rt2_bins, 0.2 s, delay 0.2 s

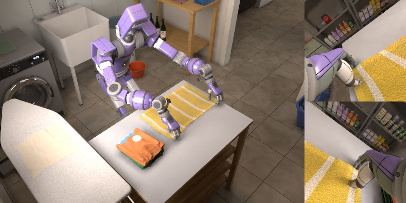R 730 -196 836, 0 1 -100, 100 0 0, 44, tips 15 18 124, 21 77 125, 4 77 125, -13 76 122. L 721 212 837, 0 -1 -100, -100 0 0, 44, tips 15 -17 124, 21 -76 125, 4 -76 125, -13 -77 122. Base. Camera 1480 -1016 2102, -56 49 -67, 68 73 -3

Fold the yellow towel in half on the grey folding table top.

0 128 128 128 128 128 128 169 128 129 128 128 126 128 128 126 128 128 126 128 128 128 128 128 128 128 167 128 127 128 128 130 128 128 130 128 128 130 128 128 128 128
